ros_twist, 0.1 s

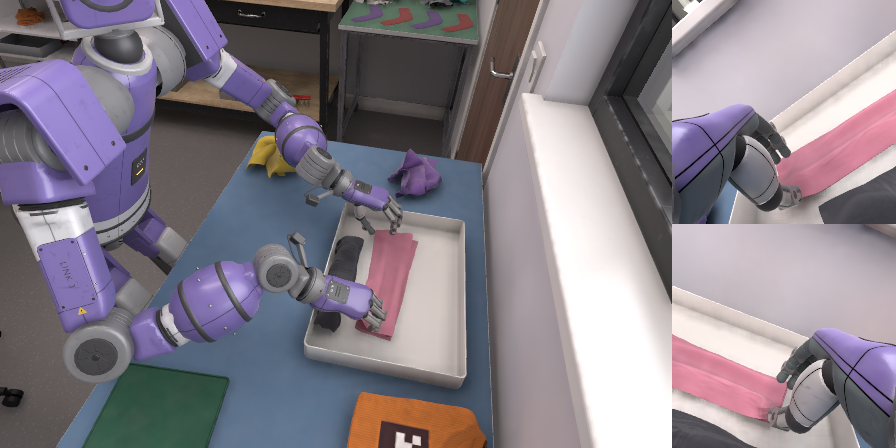R 538 -108 54, 26 24 -94, 97 -8 24, 32, tips 15 23 124, 21 71 125, 4 71 126, -12 71 122. L 539 141 49, 37 0 -93, -93 1 -37, 36, tips 15 -21 124, 21 -73 125, 4 -72 125, -13 -73 122. Base. Camera 577 -597 762, -14 71 -69, 97 23 3

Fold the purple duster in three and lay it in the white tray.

right_twist: {linear: {x: -0.022, y: -0.004, z: 0.051}, angular: {x: -0.10, y: 0.02, z: 0.04}}
right_gripper: {position: 0.037}
right_thumb: {thumb_x: -0.001, thumb_y: -0.013, thumb_z: 0.000}
right_index: {index_x: 0.000, index_y: 0.015, index_z: 0.000}
right_middle: {middle_x: 0.000, middle_y: 0.015, middle_z: 0.000}
right_ring: {ring_x: 0.000, ring_y: 0.011, ring_z: 0.000}
left_twist: {linear: {x: -0.030, y: 0.002, z: 0.052}, angular: {x: 0.02, y: 0.16, z: 0.00}}
left_gripper: {position: 0.040}
left_thumb: {thumb_x: 0.000, thumb_y: 0.000, thumb_z: 0.000}
left_index: {index_x: 0.000, index_y: 0.000, index_z: 0.000}
left_middle: {middle_x: 0.000, middle_y: -0.012, middle_z: 0.000}
left_ring: {ring_x: 0.000, ring_y: 0.000, ring_z: 0.000}
cmd_vel: {linear: {x: 0.000, y: 0.000}, angular: {z: 0.00}}
